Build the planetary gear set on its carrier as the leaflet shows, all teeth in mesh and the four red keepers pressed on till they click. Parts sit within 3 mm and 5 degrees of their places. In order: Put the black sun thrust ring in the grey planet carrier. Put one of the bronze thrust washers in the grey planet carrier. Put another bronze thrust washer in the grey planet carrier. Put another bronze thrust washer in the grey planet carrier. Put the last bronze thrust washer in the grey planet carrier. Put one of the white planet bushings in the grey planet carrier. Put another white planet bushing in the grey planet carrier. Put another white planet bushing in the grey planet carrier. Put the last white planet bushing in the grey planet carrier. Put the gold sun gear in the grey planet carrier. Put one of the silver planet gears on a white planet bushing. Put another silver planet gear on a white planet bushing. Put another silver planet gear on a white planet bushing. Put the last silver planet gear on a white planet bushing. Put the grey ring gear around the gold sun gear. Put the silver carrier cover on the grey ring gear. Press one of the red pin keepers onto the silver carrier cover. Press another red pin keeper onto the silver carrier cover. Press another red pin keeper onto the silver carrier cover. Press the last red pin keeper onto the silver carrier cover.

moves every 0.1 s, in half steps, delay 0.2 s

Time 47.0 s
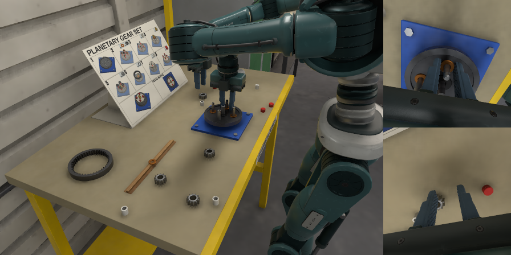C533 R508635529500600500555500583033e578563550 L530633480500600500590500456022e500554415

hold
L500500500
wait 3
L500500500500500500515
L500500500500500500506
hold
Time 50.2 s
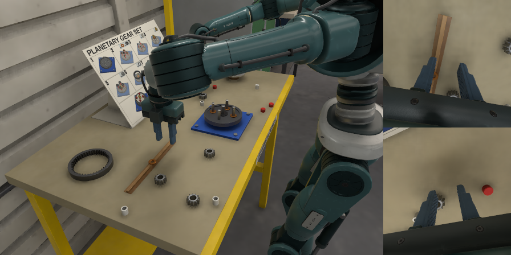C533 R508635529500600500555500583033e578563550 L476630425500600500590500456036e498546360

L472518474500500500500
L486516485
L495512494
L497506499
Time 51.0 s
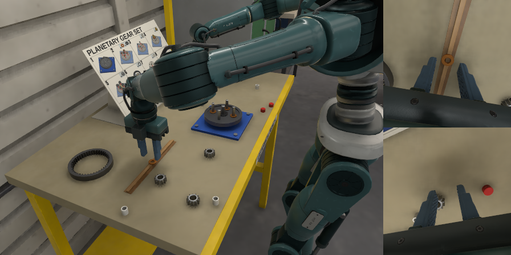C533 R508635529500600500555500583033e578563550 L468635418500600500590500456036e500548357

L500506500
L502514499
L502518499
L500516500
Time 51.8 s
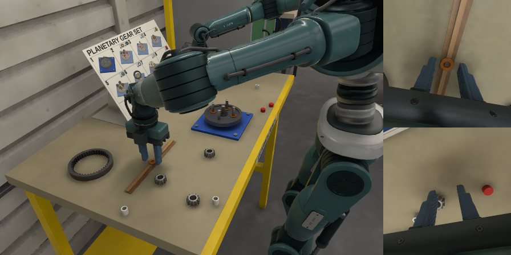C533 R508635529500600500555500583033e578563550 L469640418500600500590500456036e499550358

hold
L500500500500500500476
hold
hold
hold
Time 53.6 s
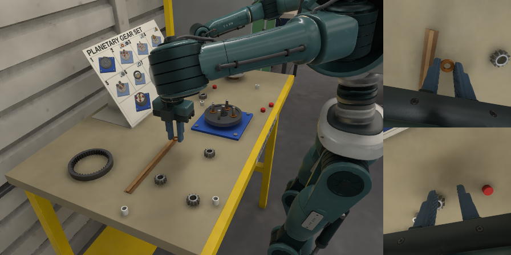C533 R508635529500600500555500583033e578563550 L490630437500600500590500456022e496547367

L575476561
L575478563
L570478561
L567480556e498494568
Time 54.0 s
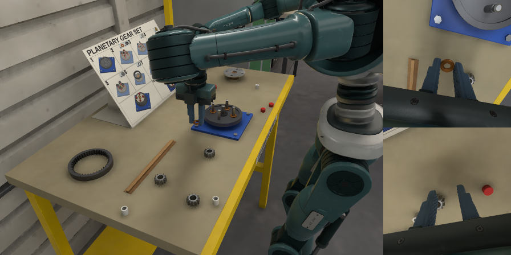C533 R508635529500600500555500583033e578563550 L506624450500600500590500456022e494546380

L557484548
L546490540
L530500525
L518508514
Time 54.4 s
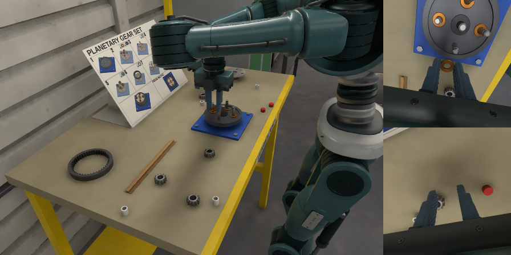C533 R509635529500600500555500583033e578563550 L519621461500600500590500456022e494546393

L508510507
L502508504
hold
hold
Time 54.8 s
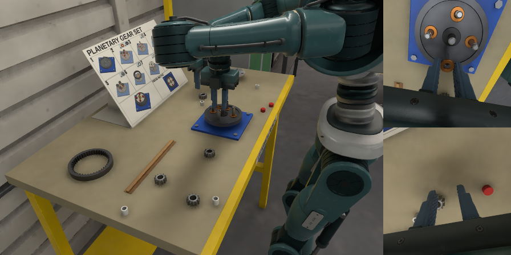C533 R508635529500600500555500583033e578563550 L521623463500600500590500456022e494547396

hold
L499500498
L498504496
L499508498
L500510500
L500510500
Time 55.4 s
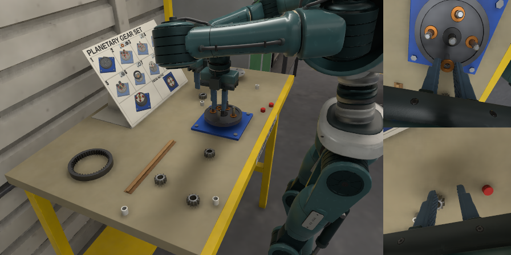C533 R508635529500600500555500583033e578563550 L521623463500600500590500456022e494548396

L500510500
L500510500
L500510500
L500510500
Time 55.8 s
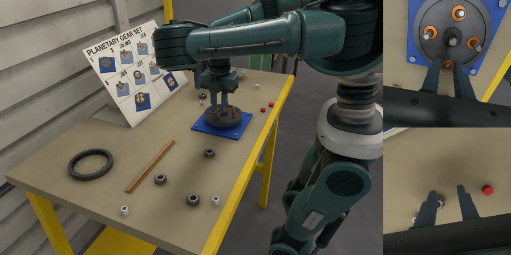C533 R508635529500600500555500583033e578563550 L521625463500600500590500456022e494549396

L500512500
L500512500
L500510500
L500510500
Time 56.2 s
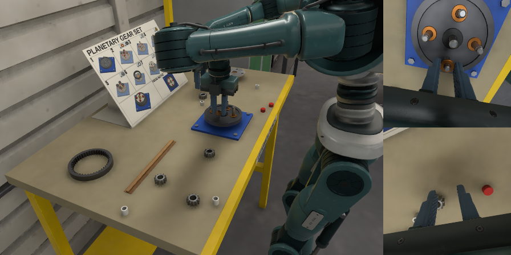C533 R508635529500600500555500583033e578563550 L521628463500600500590500456022e495550396

L500512500
L500512500
L500510500
L500510500
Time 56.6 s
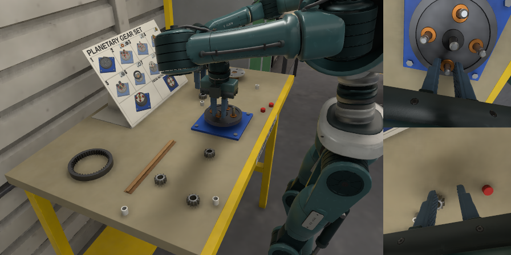C533 R508635529500600500555500583033e578563550 L521630463500600500590500456022e495552396

L500510500
L500510500
L500508500
hold
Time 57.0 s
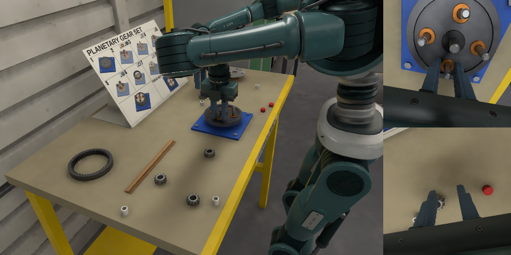C533 R508635529500600500555500583033e578563550 L521633463500600500590500456022e495553397

hold
L500504500500500500515
L500504500500500500506
hold
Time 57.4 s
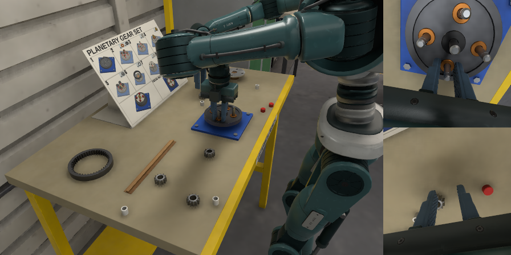C533 R508635529500600500555500583033e578563550 L521633463500600500590500456022e495553397

hold
R499500494
R500500482
R502502459
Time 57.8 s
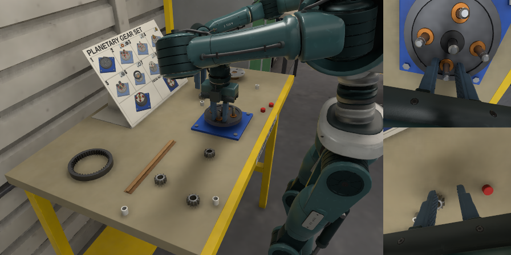C533 R509635529500600500555500583033e578563550 L521633463500600500590500456027e495553397

R502502432
R502500419 L497496499
R503500420 L497486499
R503500434 L497474486
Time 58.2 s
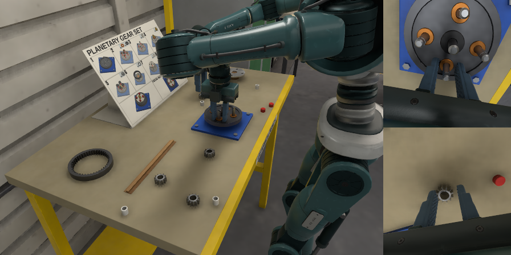C533 R509635518500600500555500583033e575564547 L521633463500600500590500456028e495553396

R503500447 L498470463e492474461
R502500468 L493476436500500500504e492472439
R500500482 L489488414
R499500494 L488500403
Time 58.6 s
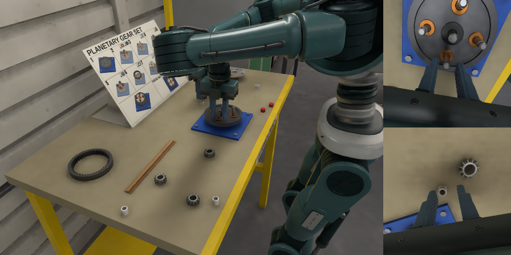C533 R510635505500600500555500583033e571566544 L521628457500600500590500456028e494548388

L491506400
L490506398
R500500500 L489506396
L490506398
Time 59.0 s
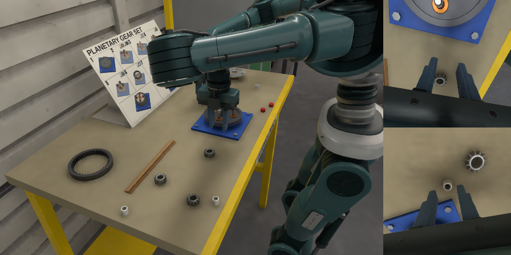C533 R510635503500600500555500583033e571566544 L518628436500600501590500456032e497547365

L488506399e550488398
L488508399e560484395
L490508398
L490506398
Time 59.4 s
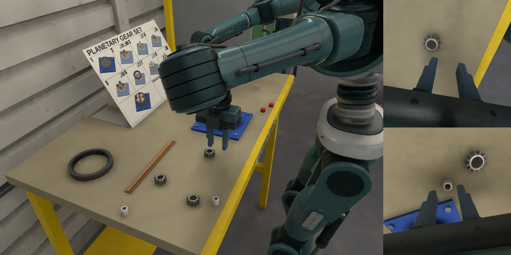C533 R510635503500600500555500583033e571566544 L516629414500600500590500456032e508544342

L489506401
L490508411
L492510424
L493512441
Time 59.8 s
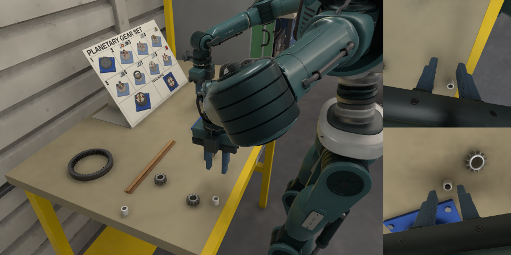C533 R510635503500600500555500583033e571566543 L514631391500600501590500456032e527544322

L495514462
L497514481
L498510492
L499506498
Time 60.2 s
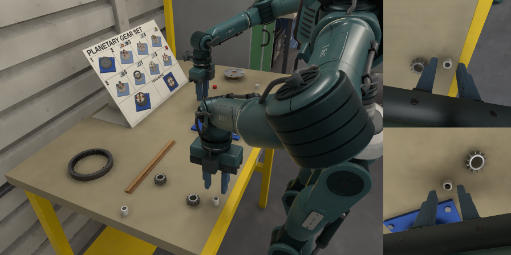C533 R510635503500600500555500583033e571566543 L513633380500600500590500456032e536543318

hold
hold
hold
R499508503
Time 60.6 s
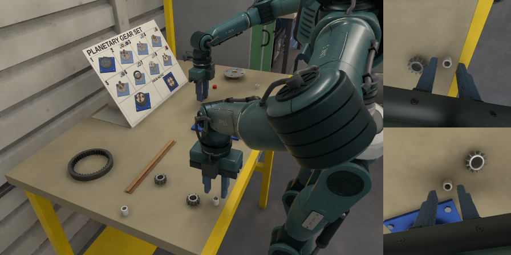C533 R510635503500600500555500583033e571566543 L512634380500600500590500456032e535543318

R498518505
R499522503
R498520501
R500518500
R500516500
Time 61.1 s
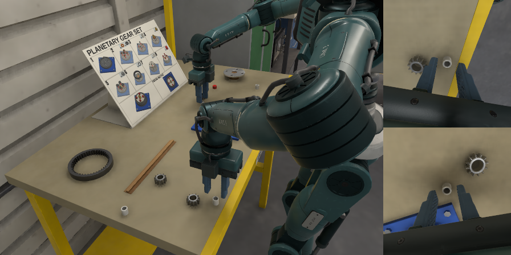C533 R509638504500600500555500584033e571567543 L512634380500600500590500456032e535543318

R500512500
R500508500
hold
hold
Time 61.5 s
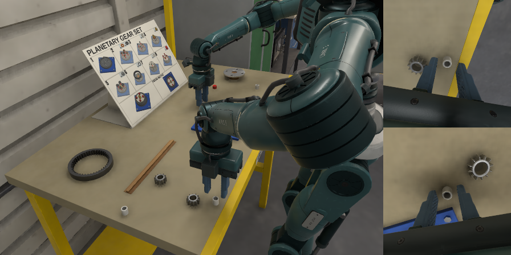C533 R509641504500600500555500584033e571569542 L512634380500600500590500456032e535543318

R500500500500500500475
hold
hold
hold
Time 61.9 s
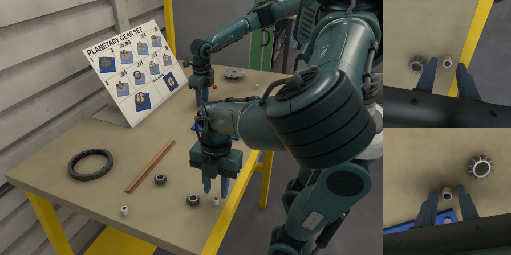C533 R509642504500600500555500584023e571569542 L512634380500600500590500456032e535543318

hold
hold
R500498500
R502490499
R505478493
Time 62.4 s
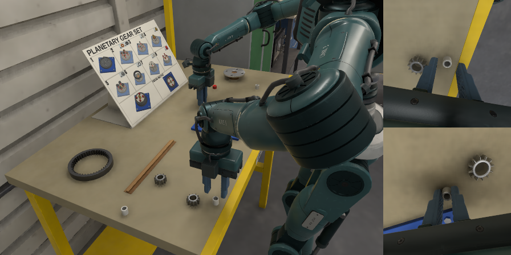C533 R509641504500600500555500584015e571569542 L512634380500600500590500456032e535543318

R520464477
R534454461
R543450448
R549448440
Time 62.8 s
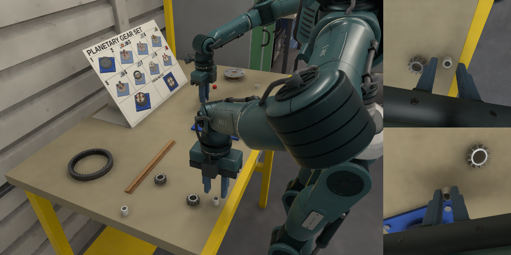C533 R514634499499600500555500584015e572566544 L512634380500600500590500456032e535543318

R551450440
R550454442
R541462451
R532472460
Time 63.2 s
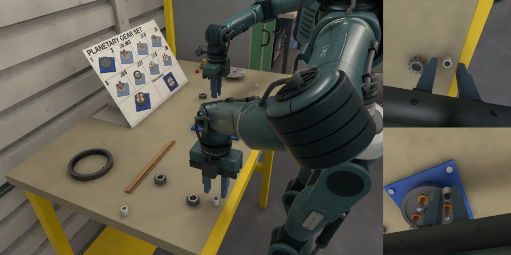C533 R524623487499600500555500583015e571563544 L512634380500600500590500456032e535543318

R523488473
R514502484
R505508493
R501506497
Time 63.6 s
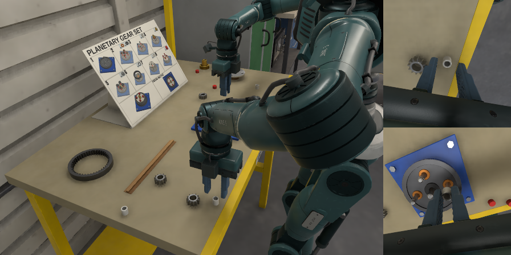C533 R529620480500600501555500583015e569563543 L512634380500600500590500456032e535543318

hold
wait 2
R500502500
R502504499
R504506498
